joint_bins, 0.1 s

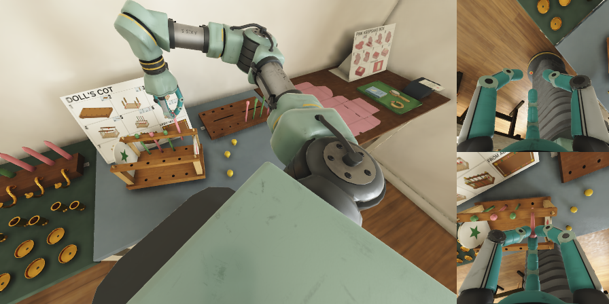R joints 94 40 -80 98 -132 129 -8, 510 -218 254, 0 -1 -100, -94 -34 1, 8, tips 0 -12 145, 10 6 145, -10 6 145. L joints 109 74 -80 124 -124 141 -36, 339 368 321, 0 0 -100, 81 -58 0, 38, tips 0 27 146, 24 -14 147, -23 -14 147. Torso joints 364. Base. Head -46 54. Camera 76 -51 609, 40 -42 -81, -72 -70 0

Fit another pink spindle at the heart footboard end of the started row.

123 129 128 129 126 124 130 24 128 128 128 128 128 128 128 128 128 128 128 128 128 128 128 128 69 128 128 128 128 128 128 128 128 128 128 128 128 128 128 128
